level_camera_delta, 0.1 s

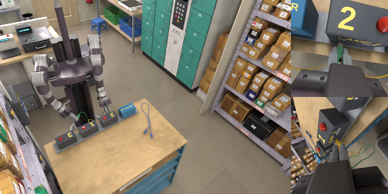R -483 1246 990, 69 71 -14, -70 71 11, 7. L -251 1311 1127, 30 86 -41, -81 0 -58, 15. Base. Camera 1358, 4 70 71, 100 -5 0

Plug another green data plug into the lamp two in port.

R500500500500500500493 L505499493500500500485 B500500500
